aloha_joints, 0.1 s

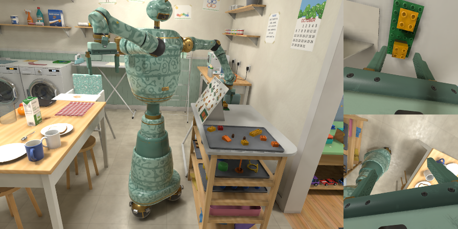R joints 93 -9 67 107 24 145 23, 336 -484 422, 0 0 -100, 0 -100 0, 110. L joints 5 93 -56 94 101 -44 -24, 223 582 62, -2 1 -100, 61 79 0, 58. Torso joints 465. Base. Camera 1264 -836 610, -72 58 -37, 61 79 5
[0.090, 1.629, -0.972, 1.635, 1.762, -0.768, -0.413, 0.53, 1.629, -0.165, 1.177, 1.859, 0.424, 2.537, 0.405, 1.00, 0.465, 0.000, 0.000, 0.000]

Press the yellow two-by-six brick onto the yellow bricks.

[0.138, 1.606, -0.913, 1.589, 1.819, -0.894, -0.519, 0.42, 1.629, -0.166, 1.176, 1.859, 0.423, 2.538, 0.406, 1.00, 0.465, 0.000, 0.000, 0.000]
